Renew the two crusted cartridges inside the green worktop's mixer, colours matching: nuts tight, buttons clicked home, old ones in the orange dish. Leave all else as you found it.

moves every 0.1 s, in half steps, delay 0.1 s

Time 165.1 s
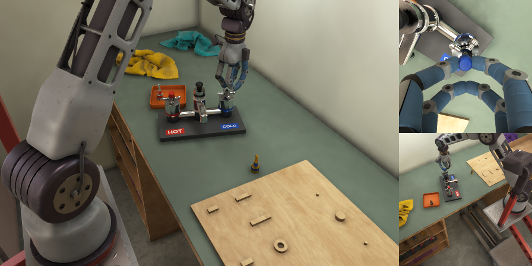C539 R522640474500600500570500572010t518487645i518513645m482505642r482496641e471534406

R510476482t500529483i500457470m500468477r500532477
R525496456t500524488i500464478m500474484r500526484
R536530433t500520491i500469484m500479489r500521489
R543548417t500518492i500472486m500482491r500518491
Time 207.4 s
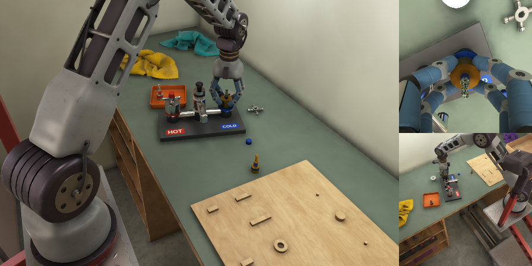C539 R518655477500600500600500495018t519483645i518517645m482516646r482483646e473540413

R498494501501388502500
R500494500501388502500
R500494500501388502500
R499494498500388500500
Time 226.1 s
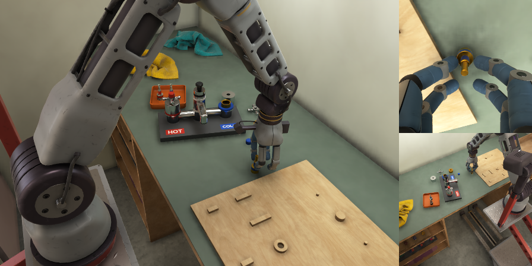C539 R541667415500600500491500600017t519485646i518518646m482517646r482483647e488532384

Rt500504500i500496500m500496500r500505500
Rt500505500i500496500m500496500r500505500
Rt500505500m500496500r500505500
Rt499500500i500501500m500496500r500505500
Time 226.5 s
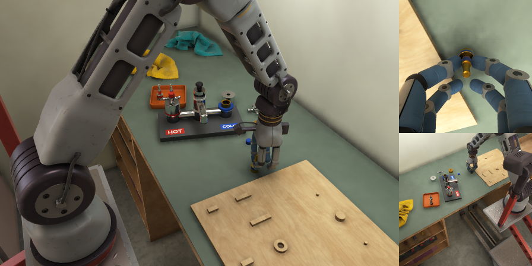C539 R541668415500600500491500600010t519489647i518515647m482513646r482489647e489533385

R500502500m500496500r500505500
Rt500499499m500496500r500505500
Rm500496500
Rm500495500
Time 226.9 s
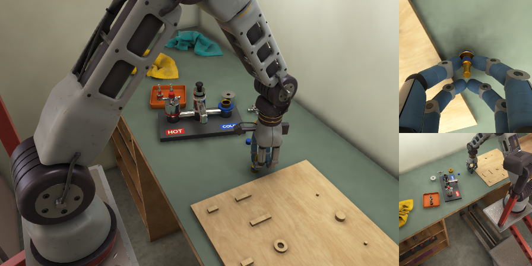C539 R541668415500600500491500600011t518488647i518516646m482509647r482494647e489533385

Rt500505498i500493498m500493497r500507496
R500498500t500514494i500481492m500482490r500520489
R500480500t500521489i500471485m500472482r500530481
R498460504t500521489i500469483m500471481r500531480
R493444526
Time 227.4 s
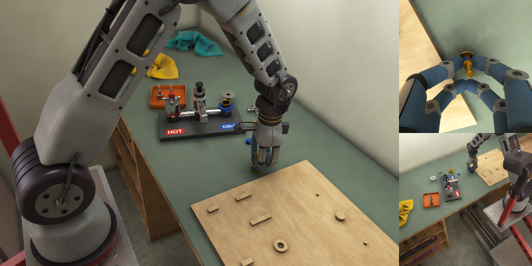C539 R541665415500600500491500600006t519491646i518513646m482506646r482496646e486531383

R486438553
R480446581
R473462597
R469472606
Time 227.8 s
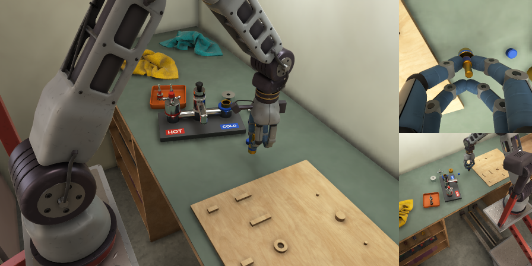C539 R538655425500600500491500600006t519491646i518513646m482506646r482496646e481528386

R470472608
R470474608
R471474605
R471472605
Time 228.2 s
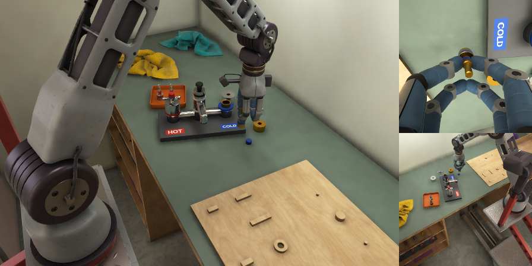C539 R531649447500600499491501600006t519491646i518513646m482506646r482496646e477530395

R471472605
R472480602
R474490591
R483508560
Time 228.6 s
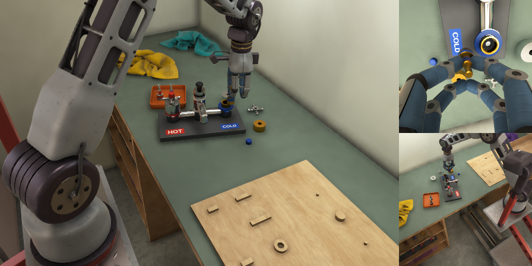C539 R524643472500600500491500600006t519491646i518513646m482506646r482496646e473536408

R494522528
R500520507
hold
hold
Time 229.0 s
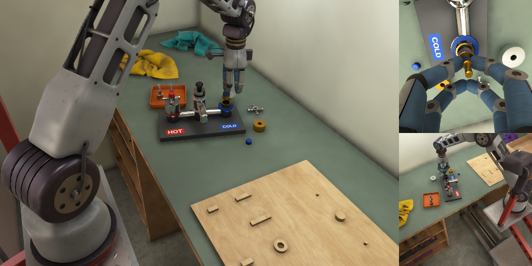C539 R523646478500600500491500600006t519491646i518513646m482506646r482496646e474539411

hold
R501504497507500500500
R501508494512500500500
R501514494510500501500
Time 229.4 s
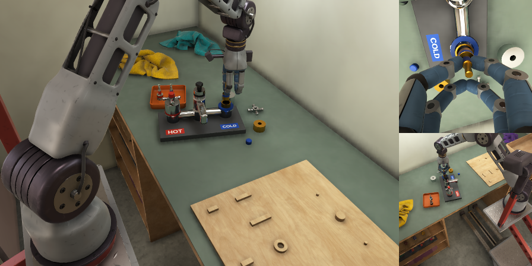C539 R523647477500600503491497600006t518491646i518513646m482506646r482496646e474538410

R498518497
R499518498
R500514500
R500514500
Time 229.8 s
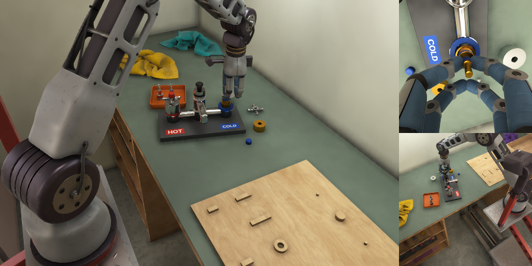C539 R523650477499600506491494599006t518491646i518513645m482506646r482496646e475538409

R500516500
R500518500
R500516500
R500518500
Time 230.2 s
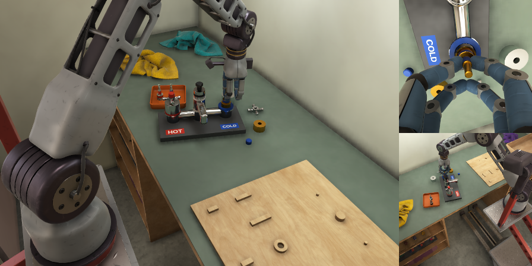C539 R523652477499600506491494599005t518491646i518513645m482506646r482496646e475539410

R499518498
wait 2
R498508501
R498504501t500516492i500478489m500478487r500523486
R497502499t500505497i500492497m500492496r500508496
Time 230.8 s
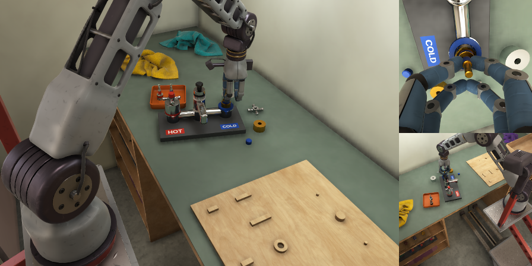C539 R523653477499600506491494599005t518491646i518513645m482506646r482496646e475539410

R499500498t500499500i500501500m500500501r500500501
Rm500501500r500499500
R500500500t500499500
Ri500500499m500500499r500500499
Rt500497500i500502500m500502499r500498499
Rt500492500i500507500m500508500r500492500
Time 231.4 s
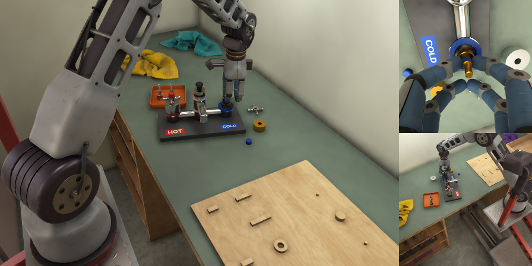C539 R523653477499600506491494599010t518489646i518515646m482509646r482494647e475539410

Rt500491500i500509500m500510500r500487500
Rt500495501i500506501
R500492500i500502501
R500478500t500497501i500503501m500505501r500494501
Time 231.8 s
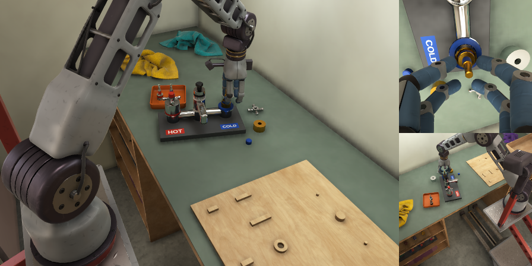C539 R523653477499600506491494599026t518481646i518523646m482517646r482484646e475539410

R500454500t500494500i500506500m500507500r500493500
R500430500t500493500i500507500m500508500r500492500
R510430494i500504500
R532458483i500501500r500497500
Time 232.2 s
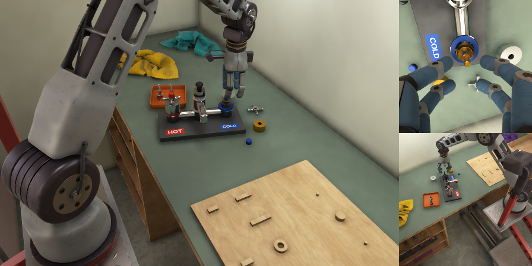C539 R523644477499600506491494599036t518476647i518528646m482524646r482476647e473536407

R550500471496500500500t500499500i500499500
R559540466494500499500i500498500
R561566465494500499500i500498500
R561574465496500500500
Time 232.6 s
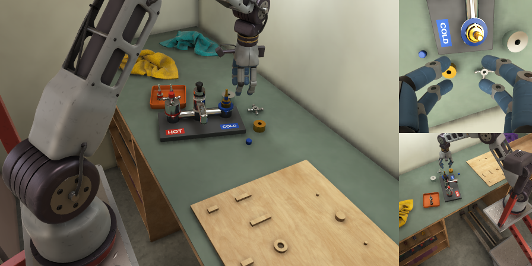C539 R532642472500600504491496599039t518473647i518529647m482527646r482473647e477537405

R555574468496500500500
R546574472
R532564480496500498500
R517548489
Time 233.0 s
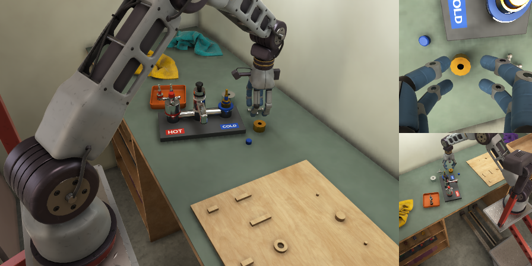C539 R543658465499600501491499600038t518473647i518527646m482527646r482473647e487545407

R506530499
hold
R500502500
hold
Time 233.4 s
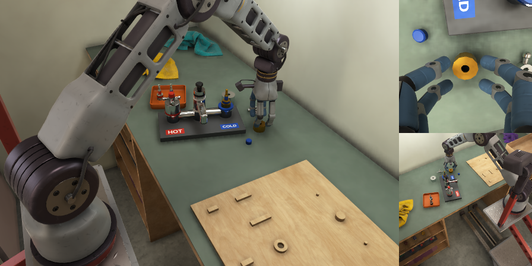C539 R546665463500600500491500600038t518473647i518527646m482527646r482473647e490549409

hold
R500510500
R500522500
R500528500
R500526500t500502500i500499500m500499500r500502500
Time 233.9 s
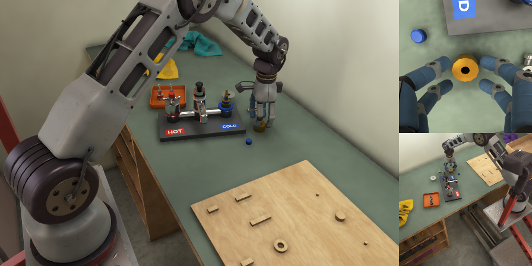C539 R546667463500600500491500600038t518473647i518527646m482527646r482473647e490550409

R500520500t500505500i500495500m500496500r500505500
R500512500t500505500
Rt500505500i500495500m500496500r500505500
Rt500505500i500495500m500496500r500505500
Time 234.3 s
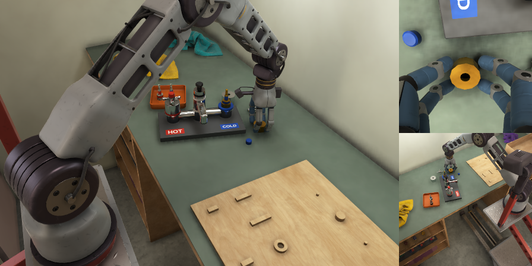C539 R546671463500600500491500600031t518477647i518524646m482524646r482477647e491552410

Rt500505500i500495500m500496500r500505500
Rt500505500i500495500m500496500r500505500
Rt500501500i500498500m500499500r500502500
Rt500509496i500487495m500487496r500513495
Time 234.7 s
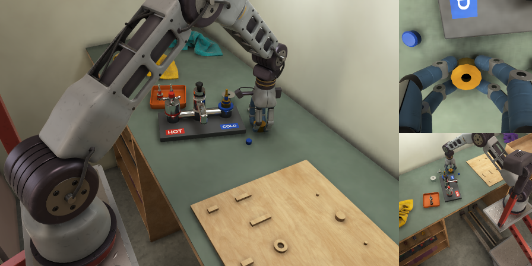C539 R546671463500600500491500600022t518482647i518520647m482521647r482481647e491552411

Rt500517492i500475489m500475490r500525489
Rt500522489i500468483m500468484r500532483
R500496500i500470485m500470485r500530484
R500480500
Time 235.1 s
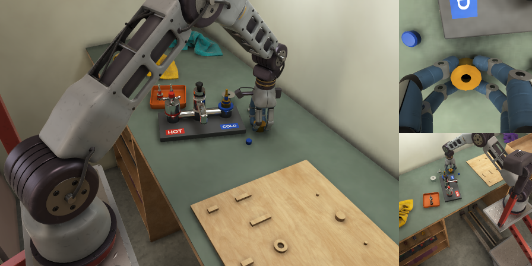C539 R546671463500600500491500600016t519485645i518517645m482518646r482483646e491552411

R498458501
R490430506
R477410512
R461404520
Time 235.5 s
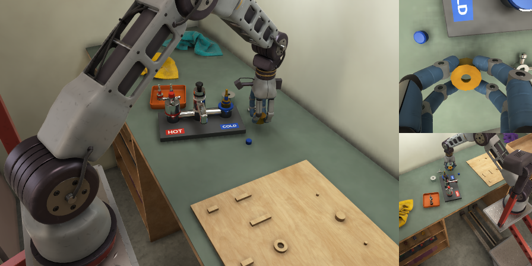C539 R544661464500600500491500600016t519485645i518517645m482518645r482484646e489548409

R444412528
R429424537
R421434540
R419444541
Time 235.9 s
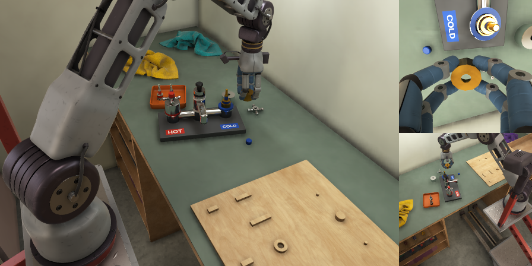C539 R532643470501600500491500600016t519485645i518517645m482518645r482484646e479538406

R426456536
R450486526
R477514512
R493520504
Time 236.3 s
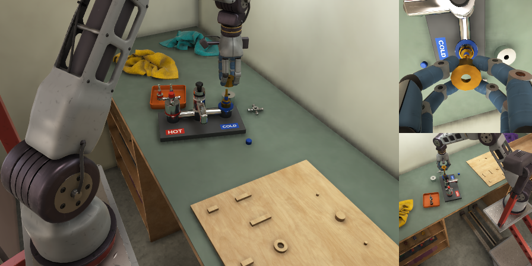C539 R519637477501600500491500600016t519485645i518517645m482518645r482484646e470533407

hold
hold
hold
R499514498
R501528497
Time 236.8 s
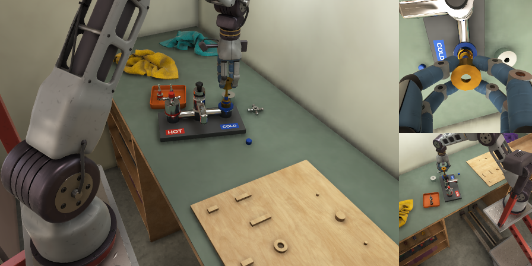C539 R518639477500600500491500600016t519485645i518517645m482518645r482484646e470534408

R501540497
R499544498
R499544498
R500538500
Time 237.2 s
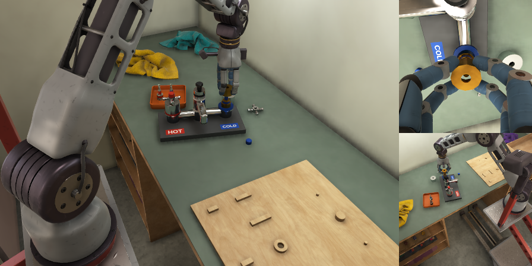C539 R518646477500600500491500600016t519485645i518517645m482518645r482484646e471537410

R500532500
R500526500t499519492i501471486m501471486r501529485
R500520500
R500516500i501471485m501471485r501529484
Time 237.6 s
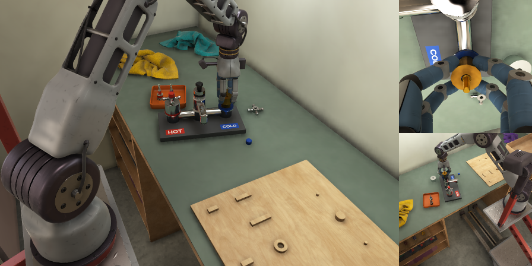C539 R518653477500600500491500600016t519485645i518517645m482518645r482484646e473539412

R500510500i501471486m501471486r501529485
Ri501471486m501471486r501529485
Rt498519491i501471486m501471486r501529485
Ri501471486m501471486r501529485
R500504500500504500500i501471486m501471486r501529485
R500504500500522500500t499519491i501471486m501471486r501529485
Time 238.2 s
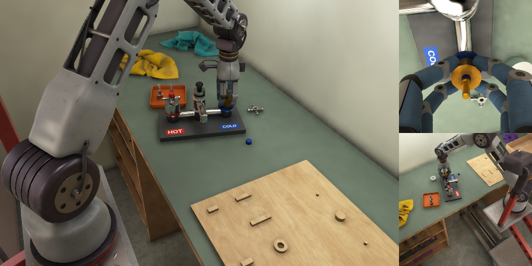C539 R518655477500600500491500600016t519485646i518517645m482518645r482484645e473540413

R500504500500546500500i501471486m501471486r501529485
R500504500500576500500i501471486m501471486r501529485
R500502500500600500500i501471485m501471485r501529485
R500502500500612500500i501471485m501471485r501529485
